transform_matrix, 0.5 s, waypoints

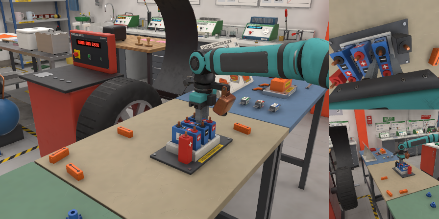R 658 -35 89, 0 0 -100, 27 -96 0, 32. Camera -43 648 528, 75 -55 -37, -59 -81 0
matrix: 0.963 0.268 0.000 0.658 0.268 -0.963 -0.002 -0.035 0.000 0.002 -1.000 0.089; gripper: 0.032

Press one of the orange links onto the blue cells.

matrix: 0.963 0.268 -0.001 0.658 0.268 -0.963 -0.002 -0.035 -0.001 0.001 -1.000 0.092; gripper: 0.047
